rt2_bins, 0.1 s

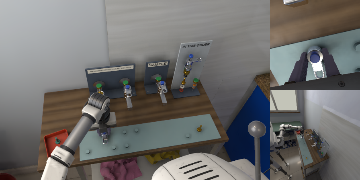R 630 97 25, 0 -1 -100, -16 -99 1, 30. Base. Camera 115 164 924, 60 -24 -76, -34 -94 3

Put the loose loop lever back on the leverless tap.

0 128 128 134 128 128 128 255 128 128 128
